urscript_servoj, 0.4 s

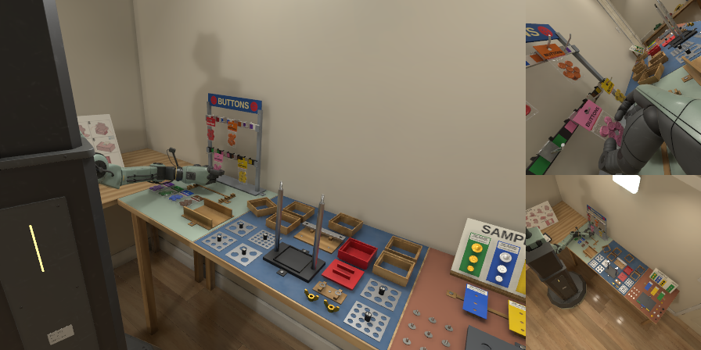R joints 59 20 55 88 55 7, 267 -675 79, 22 -96 -17, -97 -22 1, 23, tips 22 27 129, 23 86 131, 8 54 76, -13 52 68. Torso joints 638. Base. Camera -827 -32 552, 72 -60 -36, -63 -78 4
servoj([1.0275, 0.3525, 0.9530, 1.5383, 0.9616, 0.1262])
rq_move(204)
set_thumb([0.022, 0.027, 0.129])
set_index([0.023, 0.086, 0.131])
set_middle([0.008, 0.054, 0.076])
set_ring([-0.013, 0.052, 0.068])
set_torso([0.638])
set_base([0.000, 0.000, 0.0000])

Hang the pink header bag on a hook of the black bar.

servoj([1.0319, 0.4150, 0.7867, 1.3941, 0.9831, 0.3372])
rq_move(238)
set_thumb([0.022, 0.032, 0.127])
set_index([0.023, 0.081, 0.129])
set_base([0.000, 0.000, 0.0001])
